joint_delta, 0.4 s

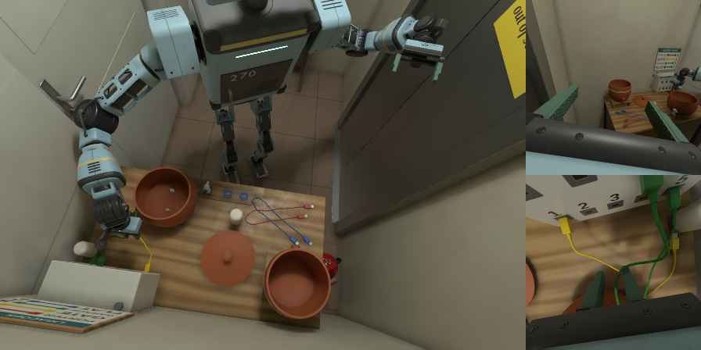R joints 36 65 -22 83 -119 78 30, 454 -584 122, 19 -9 -98, -46 -89 0, 28. L joints -1 48 60 121 122 -70 135, 342 435 484, 72 -69 -7, -69 -70 -19, 110. Torso joints 491. Base. Camera 725 -266 1103, -32 19 -93, 34 94 7

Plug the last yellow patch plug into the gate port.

R510506501502512519498500 B500500500
